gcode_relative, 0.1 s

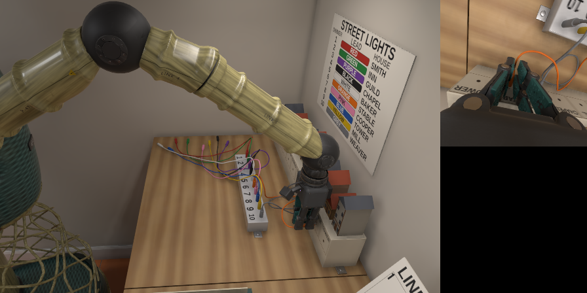R 892 -447 82, 1 1 -100, 24 97 1, 10. Base. Camera 483 -939 718, 27 79 -55, 95 -32 1

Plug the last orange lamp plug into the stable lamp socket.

G91 G1 X-0.1 Y0.0 Z-1.9 A0.0 B0.0 C0.0 S0.0
